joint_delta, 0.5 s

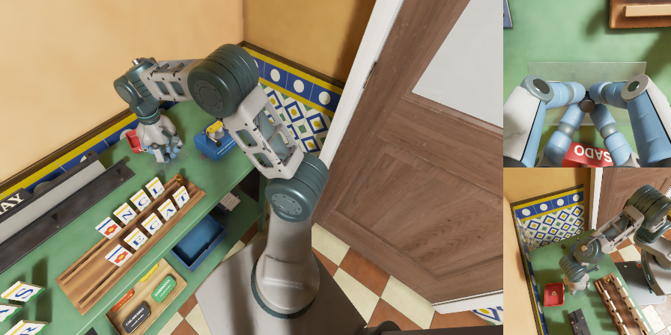R joints 40 -69 32 86 0 62 -36, 572 104 22, 0 0 -100, 43 90 0, 15, tips 0 -16 158, 17 0 158, 0 18 157, -17 0 158. Torso joints 514. Base. Camera 2 125 636, 50 -31 -81, -52 -85 0

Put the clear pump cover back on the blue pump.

R491511474487499539498485t500522488i469500481m500470482r531500481
